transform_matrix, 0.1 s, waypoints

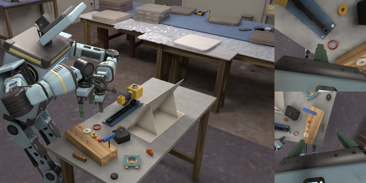R 419 -305 316, 0 0 -100, 0 -100 0, 110. L 378 31 86, 1 1 -100, 5 -100 -1, 0. Base. Camera 854 -1395 1042, -15 86 -48, 98 19 2
right matrix: 1.000 -0.002 -0.003 0.419 -0.002 -1.000 -0.004 -0.305 -0.003 0.004 -1.000 0.316; gripper: 0.110
left matrix: 0.998 0.054 0.008 0.378 0.054 -0.999 0.006 0.031 0.009 -0.006 -1.000 0.086; gripper: 0.000
base: 0.000 0.000 0.000

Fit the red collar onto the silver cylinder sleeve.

right matrix: 1.000 -0.002 0.000 0.419 -0.002 -1.000 0.001 -0.305 0.000 -0.001 -1.000 0.315
left matrix: 0.999 0.039 0.003 0.369 0.039 -0.999 -0.002 -0.012 0.003 0.002 -1.000 0.067
